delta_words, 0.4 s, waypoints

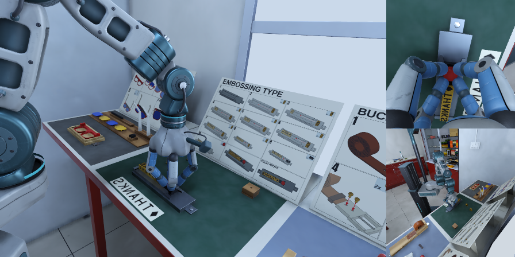R -34 353 496, 0 100 0, -99 0 -14, 18, tips 0 -19 156, 19 0 157, 0 18 157, -18 0 157. Base. Camera 401, 3 38 93, 100 -7 0

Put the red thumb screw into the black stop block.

R right 1 down 7 close 15t500506497i489500495m500489495r510500495 B500500500
